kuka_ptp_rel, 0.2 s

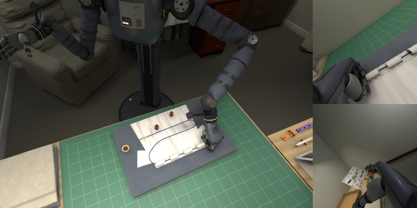R joints 8 16 20 142 11 -68 85, 510 -337 402, 89 41 -19, 43 -89 12, 96, tips 15 -12 123, 21 106 124, 4 106 125, -13 107 122, -28 104 102. L joints 32 73 -65 100 25 -50 94, 486 461 17, 6 -7 -100, -78 -62 0, 0, tips 17 -36 106, 19 -55 108, 6 -43 74, -9 -40 66, -21 -39 60. Torso joints 735. Base. Camera 906 328 817, -59 -16 -79, -26 97 0

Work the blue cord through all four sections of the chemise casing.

L: SET_thumb({thumb_x 0.0, thumb_y -3.1, thumb_z 0.1})
L: SET_index({index_x 0.3, index_y 2.7, index_z 0.0})
